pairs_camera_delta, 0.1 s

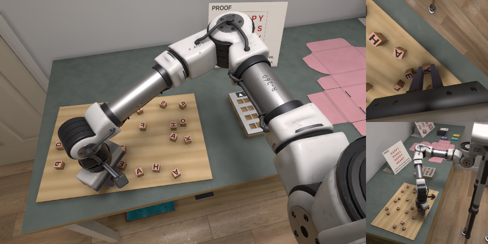R -197 158 591, 0 57 82, -44 74 -51, 19. Base. Camera 612, 0 -56 -83

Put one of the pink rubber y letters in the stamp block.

position x=+0 y=-5 z=-7 grip=-19
